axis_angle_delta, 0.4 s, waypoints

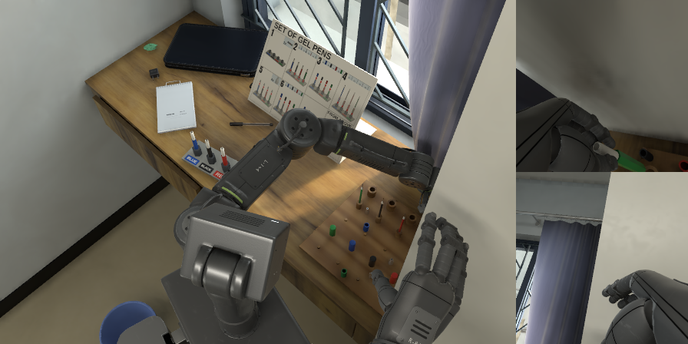R 237 -122 1640, 53 74 -42, 65 -3 76, 81, tips 13 -10 103, 18 89 104, 3 90 105, -11 90 102, -24 88 86. L 657 92 1038, 0 0 -100, -90 45 0, 3, tips 12 -31 105, 20 -49 105, 5 -45 105, -8 -34 54, -18 -33 49. Base. Camera 5 -276 2165, 22 53 -82, 87 -49 -8

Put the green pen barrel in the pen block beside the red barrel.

right position: 0.0 0.0 0.0
left position: -1.6 2.1 8.8; rotation: 0.77 0.64 -0.02 0.6; gripper: 0.0; thumb: 0.1 -0.2 -0.1; index: 0.0 0.2 -0.1; middle: 0.0 0.1 0.0; ring: 0.0 0.0 0.1; little: 0.0 0.0 0.0
base: 0.0 0.0 0.0
